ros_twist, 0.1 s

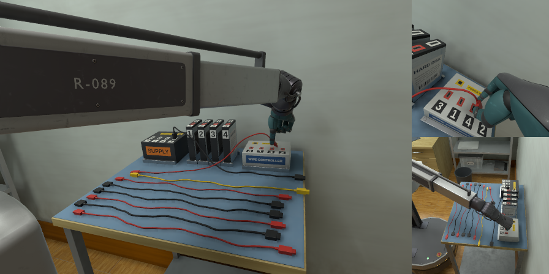R 814 -252 94, 0 19 -98, 100 -7 -1, 0, tips 14 37 122, 16 63 122, 7 32 71, -8 29 64, -17 31 57. Base. Camera 1 -329 386, 88 35 -31, 34 -94 -9

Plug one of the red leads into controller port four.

twist: {linear: {x: 0.000, y: 0.000, z: 0.000}, angular: {x: 0.00, y: 0.00, z: 0.00}}
gripper: {position: 0.000}
thumb: {thumb_x: 0.000, thumb_y: 0.000, thumb_z: 0.000}
index: {index_x: 0.000, index_y: 0.000, index_z: 0.000}
middle: {middle_x: 0.000, middle_y: 0.000, middle_z: 0.000}
ring: {ring_x: 0.000, ring_y: 0.000, ring_z: 0.000}
little: {little_x: 0.000, little_y: 0.000, little_z: 0.000}
cmd_vel: {linear: {x: 0.000, y: 0.000}, angular: {z: 0.00}}
